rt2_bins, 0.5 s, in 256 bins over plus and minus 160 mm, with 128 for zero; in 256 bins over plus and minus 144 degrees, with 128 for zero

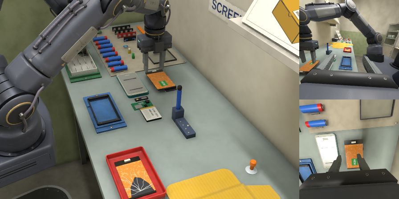R 570 -67 63, -1 0 -100, 98 -21 -1, 49. L 372 101 163, -20 -98 0, -98 20 0, 94. Base. Camera -14 -908 640, 46 68 -58, 83 -55 1

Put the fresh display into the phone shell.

0 141 133 128 128 128 128 180 128 128 128 128 128 128 38 128 128 128
